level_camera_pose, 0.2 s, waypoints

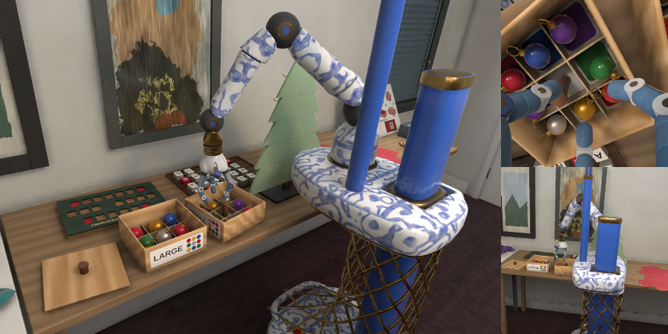R -83 592 1018, 5 100 -2, -96 5 29, 51, tips 0 -33 146, 29 17 146, -29 17 147. Base. Camera 707, 2 43 90, 100 -6 0
R479648505505600498404505529051t500500500i500500500m500500500 B500500500

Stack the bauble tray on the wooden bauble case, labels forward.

R487648511501600501404501527052t500501500i500499500
